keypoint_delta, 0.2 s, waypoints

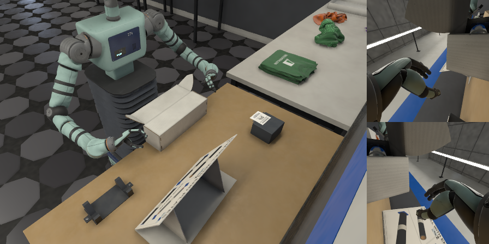R -185 780 697, 93 33 -16, 37 -79 48, 36, tips 13 15 104, 18 65 106, 4 63 105. L 153 781 1081, 27 33 -90, 43 80 42, 41, tips 13 -11 105, 18 -66 106, 3 -63 105. Base. Camera 1705, -1 69 72, 100 1 0

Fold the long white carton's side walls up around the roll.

R485520517502483483498498490t500503500i500496500m500497500 L481519513514480498511505506t500494500i500504500m500503500
